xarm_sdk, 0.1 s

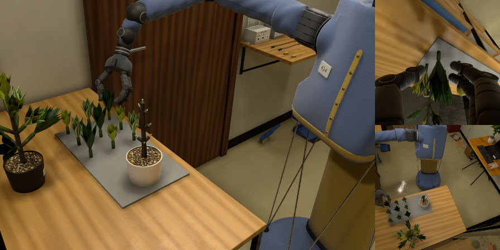R 822 -465 94, 39 45 -80, -75 66 0, 54, tips 0 -39 176, 15 37 178, -15 37 178. Base. Camera 1019 827 772, -33 -78 -53, -93 36 4
arm.set_servo_cartesian([822.3, -464.7, 93.9, 180.0, 36.6, -131.2])
arm.set_gripper_position(299)
arm.move_thumb(0.0, -38.7, 176.4)
arm.move_index(15.2, 37.3, 177.7)
arm.move_middle(-15.2, 37.3, 177.7)
base.move(0.0, 0.0, 0.0)

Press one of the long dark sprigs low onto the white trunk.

arm.set_servo_cartesian([833.7, -452.5, 92.0, 180.1, 36.8, -131.2])
arm.set_gripper_position(256)
arm.move_thumb(0.0, -33.7, 176.4)
arm.move_index(15.2, 33.3, 177.7)
arm.move_middle(-15.2, 33.3, 177.7)
